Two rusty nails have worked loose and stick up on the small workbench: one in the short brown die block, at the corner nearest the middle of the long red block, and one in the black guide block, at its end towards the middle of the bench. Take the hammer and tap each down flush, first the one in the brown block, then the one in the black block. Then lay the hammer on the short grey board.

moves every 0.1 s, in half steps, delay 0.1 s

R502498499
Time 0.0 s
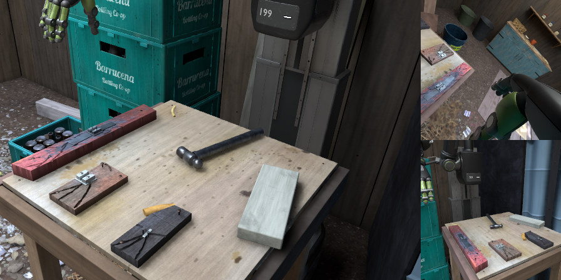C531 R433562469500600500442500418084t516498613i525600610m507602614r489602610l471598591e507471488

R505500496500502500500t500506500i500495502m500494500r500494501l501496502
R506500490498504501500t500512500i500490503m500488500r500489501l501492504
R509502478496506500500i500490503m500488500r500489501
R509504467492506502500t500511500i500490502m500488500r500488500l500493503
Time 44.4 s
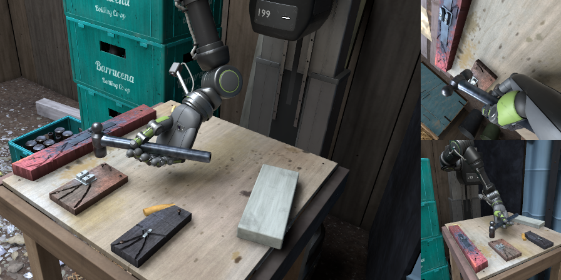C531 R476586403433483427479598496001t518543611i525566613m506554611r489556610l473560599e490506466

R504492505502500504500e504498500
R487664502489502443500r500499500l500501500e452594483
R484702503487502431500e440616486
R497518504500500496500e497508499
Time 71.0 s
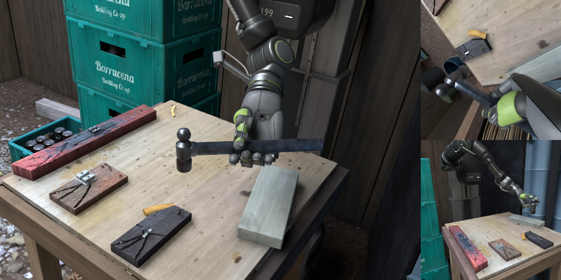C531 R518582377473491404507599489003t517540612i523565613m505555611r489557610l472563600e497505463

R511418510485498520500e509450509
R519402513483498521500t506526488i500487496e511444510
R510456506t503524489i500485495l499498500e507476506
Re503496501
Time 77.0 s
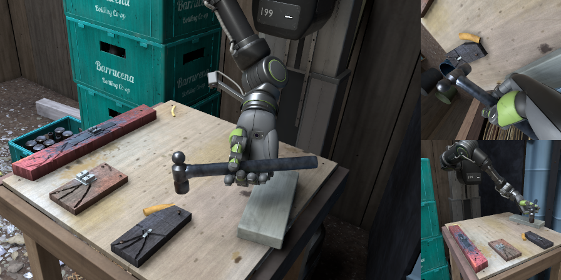C531 R517584377473486405505599484003t517541612i524565613m505554610r489557610l472562599e495510463

R500496500
hold
Rt502523489l500499500
R506494504
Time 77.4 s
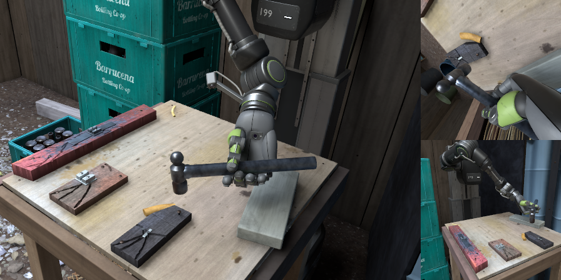C531 R517584376473486405506599484003t517540612i524565613m505554610r489557610l472562599e495510463

hold
hold
hold
R502482499500502504500
R505466496500504509500
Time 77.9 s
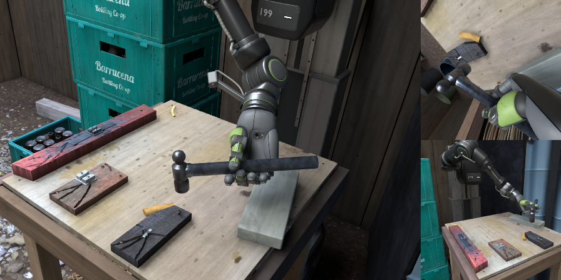C531 R518584377473486405506599484003t517541612i524565613m505554610r489557610l472562599e495510463

R507448492499508512500
R509440491498510514500
R507444492498508514500
R502478495503506505500
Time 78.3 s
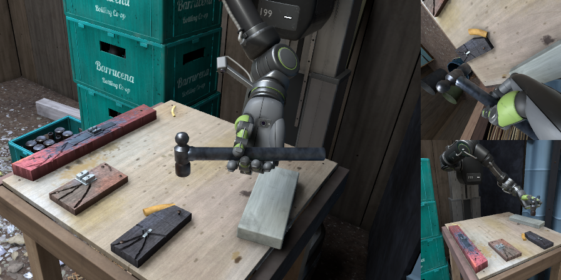C531 R518575375470483406498599483003t517541612i524565613m505554610r489557610l472562599e498505463

R485604496519506469500e482556491
R472710498531504439500e465620486
R487586502513502476500e486548493
R517360503481498540500e527416511
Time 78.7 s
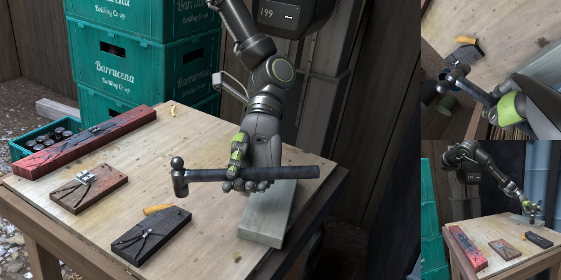C531 R516593374464499407515599494003t516540612i524565613m505554610r489557610l472562599e496515461

R533308509474496552500t505525489i500486496l499497500e538388515
R520404510
R489582501511502477500
R465718492530504437500t503523489l499497500
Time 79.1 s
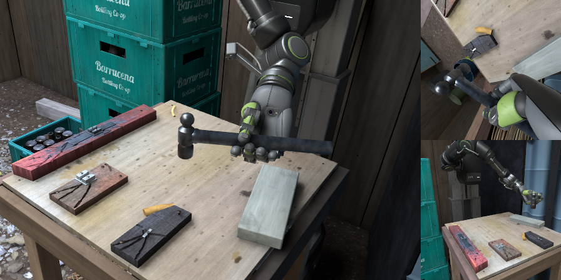C531 R520570375468482407494598483002t516540612i525563613m505554610r489557610l472563600e501502463

R479628499519502465500e476572491
R514394507486496531500e524430509
R536302512473494555500
R525374510484498536500
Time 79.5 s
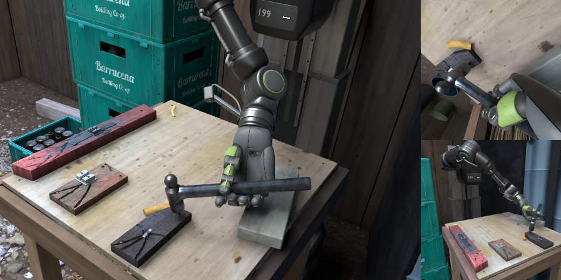C531 R516586373465494406508599490002t517541612i526564613m505554610r489557610l472562600e498510461

R495548503507502488500t503522490l501499500
R467700491528504442500
R474660497522502454500
R507442506492498517500e515460504
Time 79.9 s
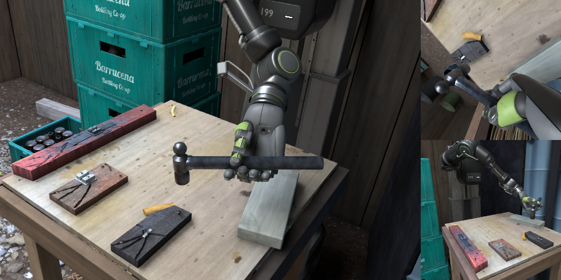C531 R517588374465496407511599492002t517541612i526564613m505554610r489557610l472563599e497513461

R534306511475496554500t504524489i497487496e544384513
R528350509478498543500t502521490i497483495e535418512
R502510504502500499500l500498500e501508497
R470674492525504450500e463598487
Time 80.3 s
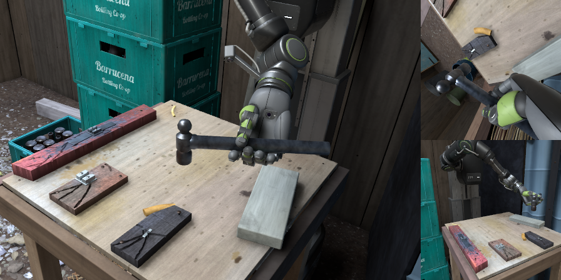C531 R520570375468482407494598483002t517541612i525565613m505554610r489557610l472563599e501502463

R469688495527504445500e463610487
R500494504499500503500e503492501
R530314508474496552500t504523489e537392513
R531332510476496547500e535408514
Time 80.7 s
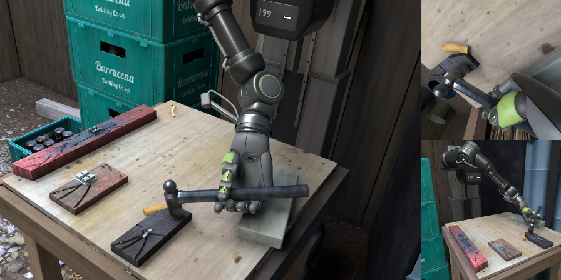C531 R515592373464498407513599493003t517540612i526564613m505554610r489557610l473563599e497513461

R509472505497500508500
R475646494522504458500
R466706494530504442500
R493542503506500490500e494522496
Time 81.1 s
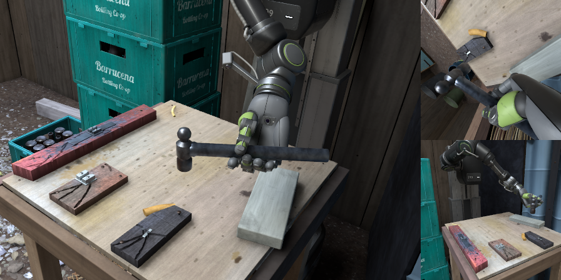C531 R518582374465491407505599489002t517540612i526564613m505554610r489557610l473563599e499509462

R525330506476496547500e536398512
R536312510474496552500t505524488l499498500
R515434508492500519500t504523490l499498500
R483610497516502468500
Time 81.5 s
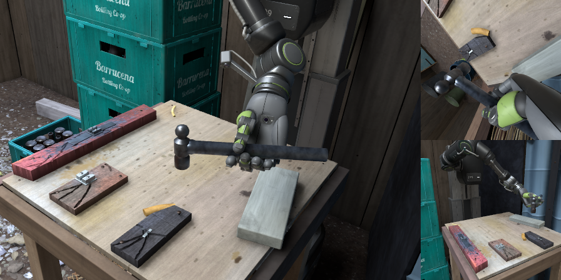C531 R519571374468483407495599484002t517540612i526564613m505554610r489557610l473563599e501502463

R465716492530504437500l500498500e457628485
R483624501517502465500e481570492
R510448506493498514500e510468502
R525398510488496526500t507529486i498490496l499496500e518436505
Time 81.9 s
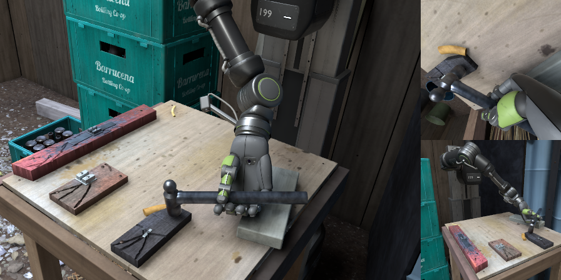C531 R514597373464502407519598495004t515537613i525560612m505554610r489557610l473566600e496517461

R513438505492498517500t504525488i497485495l499498500
hold
Rl500498500
hold
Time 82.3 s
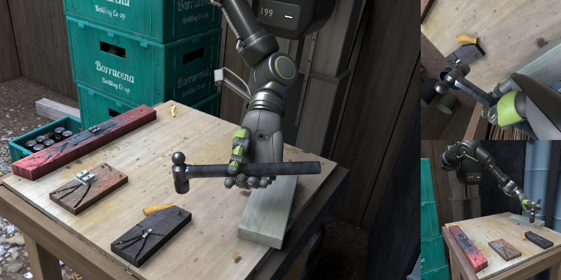C531 R518585375466493406507599490003t518540612i523565613m505554610r489557610l472562599e499509461

hold
R504480503497500504500
R504466500496500506500t503524488i500484495
R504448500494498512500
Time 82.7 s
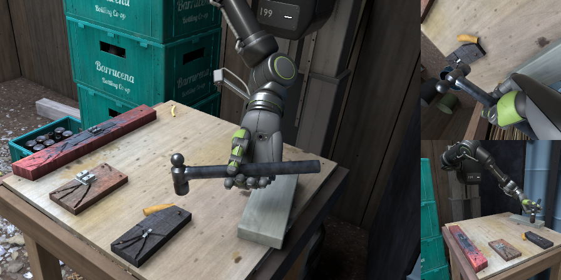C531 R517584374466492406506599489003t518540612i523565613m505554610r489557610l473562599e499509461

R507440501493498514500
R507444501493498512500
R504478500497500504500
R486602498515502471500t502523489
